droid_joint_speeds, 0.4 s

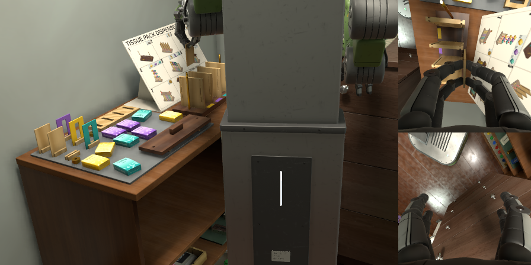R joints 0 -36 58 94 112 158 82, 369 -195 149, 0 0 -100, 87 50 0, 126, tips 18 -74 147, 18 74 147, -18 74 147, -18 -74 147. L joints 19 22 56 33 123 143 -2, 583 375 237, -1 0 -100, 27 96 0, 0, tips 18 7 146, 18 -7 146, -18 -7 146, -18 7 146. Torso joints 762. Base. Camera -1168 -39 672, 89 20 -41, 19 -98 -7

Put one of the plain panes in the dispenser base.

[0.00, -0.01, 0.00, 0.01, 0.00, 0.00, 0.00, 0.00, 0.000, 0.000, 0.000, 0.000, 0.000, 0.000, 0.000, 0.000, 0.000, 0.000, 0.000, 0.000, -0.20, 0.66, -0.69, -0.13, 0.25, -0.33, 0.35, 1.00, 0.000, 0.000, 0.000, 0.000, 0.000, 0.000, 0.000, 0.000, 0.000, 0.000, 0.000, 0.000, 0.000, 0.000, 0.000, 0.000]
